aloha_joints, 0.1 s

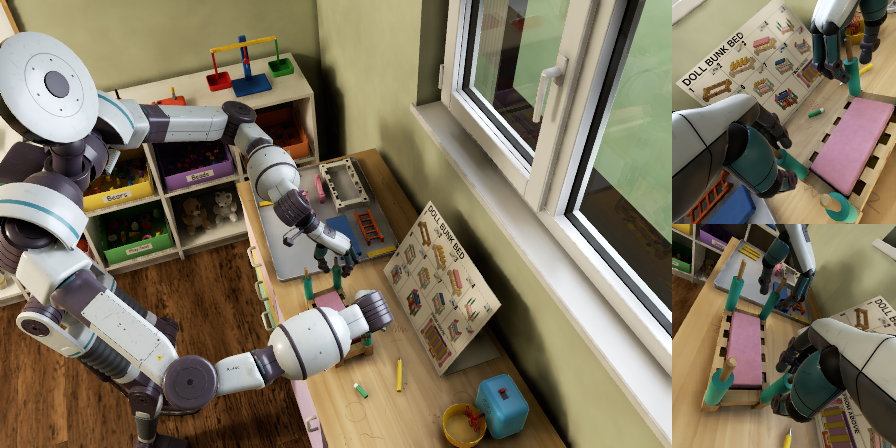R joints 78 30 -60 70 92 -72 -63, 795 -96 135, 1 0 -100, 0 100 0, 35, tips 21 30 153, 34 86 155, 9 86 155. L joints 74 44 -72 111 30 -72 66, 697 106 137, -1 -3 -100, -100 5 1, 35, tips 22 -30 153, 34 -86 155, 9 -86 154. Torso joints 496. Base. Camera 843 -1105 1564, -8 70 -71, 100 6 -5
[1.290, 0.763, -1.260, 1.940, 0.531, -1.263, 1.145, 0.29, 0.022, -0.030, 0.153, 0.034, -0.086, 0.155, 0.009, -0.086, 0.154, 1.365, 0.520, -1.043, 1.223, 1.603, -1.256, -1.094, 0.29, 0.021, 0.030, 0.153, 0.034, 0.086, 0.155, 0.009, 0.086, 0.155, 0.496, 0.000, 0.000, 0.000]

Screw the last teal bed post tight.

[1.260, 0.645, -1.229, 1.914, 0.398, -1.626, 1.525, 0.29, 0.021, -0.030, 0.153, 0.034, -0.086, 0.154, 0.009, -0.086, 0.154, 1.449, 0.396, -1.085, 0.984, 1.691, -1.536, -1.558, 0.29, 0.021, 0.030, 0.153, 0.034, 0.086, 0.155, 0.009, 0.086, 0.155, 0.496, 0.000, 0.000, 0.000]
